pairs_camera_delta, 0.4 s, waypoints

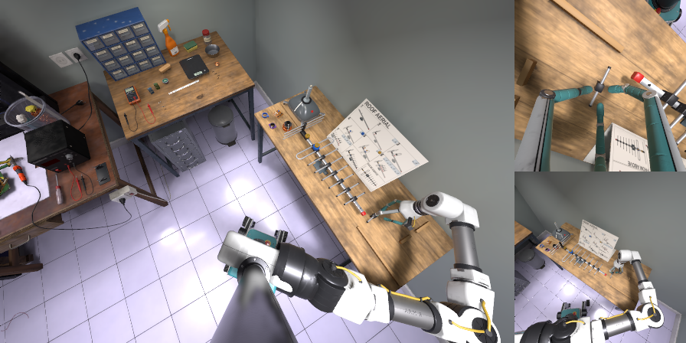R 635 218 934, -10 34 93, -53 -81 24, 36, tips 0 -24 200, 21 12 199, -21 12 200. Base. Camera 1035, -1 -36 -93

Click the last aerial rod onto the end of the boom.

position x=-2 y=+18 z=+51 rotation rx=-1.0 ry=+4.5 rz=-5.4 grip=+1 thumb thumb_x=+0 thumb_y=+0 thumb_z=+0 index index_x=+0 index_y=+0 index_z=+0 middle middle_x=+0 middle_y=+0 middle_z=+0 | base forward=+0 left=+0 turn_left=+0.0
